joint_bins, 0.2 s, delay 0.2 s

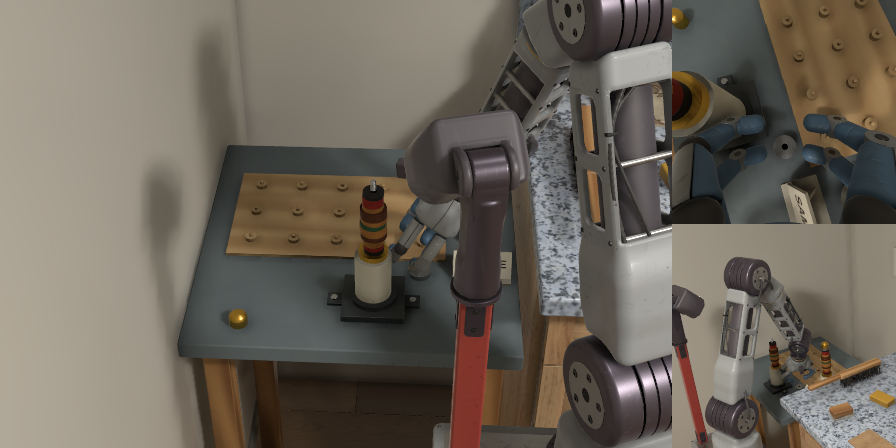R joints -23 16 136 70 24 -26, 683 263 39, 13 47 -87, 97 -26 1, 38, tips 19 -27 131, 18 27 131, -18 27 130, -18 -27 131. Torso joints 299. Camera -563 249 1118, 77 7 -64, 8 -100 -2

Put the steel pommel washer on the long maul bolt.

128 134 129 143 127 112 69 128 131 128 128 125 128 128 125 128 128 131 128 128
